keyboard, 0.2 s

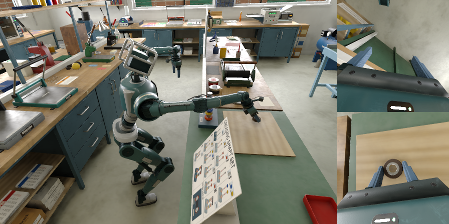R 554 757 1076, 58 81 2, 2 1 -100, 51. L 44 646 1623, 0 100 0, -31 0 95, 110. Base. Camera 807, -2 54 84, 100 4 0

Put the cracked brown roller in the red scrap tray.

R> a16 r27 s20 e6 x12
